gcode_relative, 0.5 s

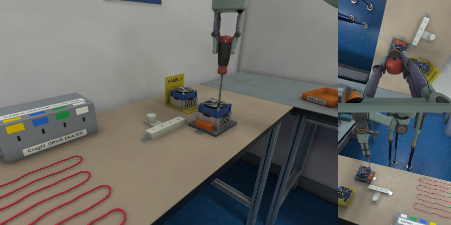R 668 -100 1077, 0 0 -100, 92 40 0, 33. Base. Camera 314 400 1128, 71 -59 -40, -64 -77 1

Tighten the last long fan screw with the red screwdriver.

G91 G1 X0.0 Y-0.8 Z-7.0 A0.0 B-0.1 C37.3 S23.3
